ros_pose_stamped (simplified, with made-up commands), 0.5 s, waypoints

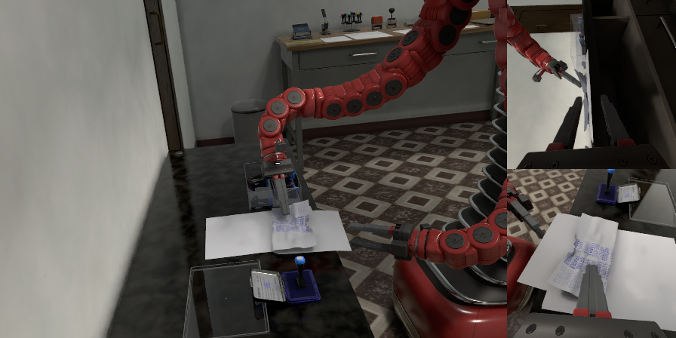R 617 20 514, -7 64 -77, 100 10 -1, 0. L 454 116 475, 82 -57 -6, -7 0 -100, 36. Camera 726 1094 1075, -3 -93 -37, -99 7 -9
right_pose: {position: {x: 0.6174, y: 0.0197, z: 0.5143}, orientation: {x: -0.632, y: -0.695, z: -0.228, w: 0.255}}
right_gripper: {position: 0.0000}
left_pose: {position: {x: 0.4541, y: 0.1157, z: 0.4748}, orientation: {x: -0.350, y: 0.638, z: -0.613, w: 0.307}}
left_gripper: {position: 0.0355}

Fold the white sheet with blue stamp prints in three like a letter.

right_pose: {position: {x: 0.5970, y: 0.0351, z: 0.5000}, orientation: {x: -0.632, y: -0.695, z: -0.228, w: 0.256}}
left_pose: {position: {x: 0.4938, y: 0.0889, z: 0.4782}, orientation: {x: -0.350, y: 0.639, z: -0.613, w: 0.308}}
